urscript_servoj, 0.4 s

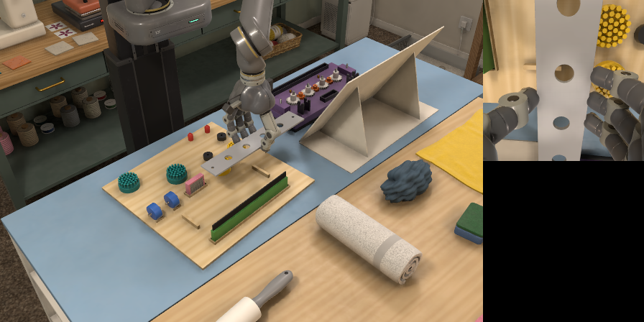R joints -44 65 -67 98 -92 -77 -33, 636 -8 959, 1 -1 -100, -98 -18 -1, 52, tips 0 -39 175, 30 37 178, 0 36 178, -30 36 178. Torso joints 848. Base. Camera 1562 -632 1808, -65 41 -64, 56 83 -4
servoj([-0.7630, 1.1377, -1.1688, 1.7073, -1.6056, -1.3388, -0.5696])
rq_move(167)
set_thumb([0.000, -0.039, 0.175])
set_index([0.030, 0.037, 0.178])
set_middle([0.000, 0.036, 0.178])
set_ring([-0.030, 0.036, 0.178])
set_torso([0.848])
set_base([0.000, 0.000, 0.0000])

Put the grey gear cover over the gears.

servoj([-0.9957, 1.0775, -1.1894, 1.8275, -1.6427, -1.3073, -0.4323])
rq_move(192)
set_thumb([0.000, -0.020, 0.171])
set_index([0.030, 0.027, 0.176])
set_middle([0.000, 0.025, 0.176])
set_ring([-0.030, 0.025, 0.176])
set_base([0.000, 0.000, -0.0001])
